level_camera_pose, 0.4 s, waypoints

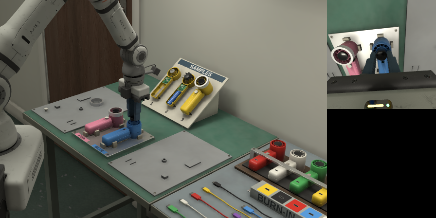R -80 857 1638, 0 100 0, 66 0 -76, 24. Base. Camera 942, 1 45 89, 100 -2 0
R480714659500600500566500424024 B500500500

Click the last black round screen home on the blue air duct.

R480717659500600500566500424019
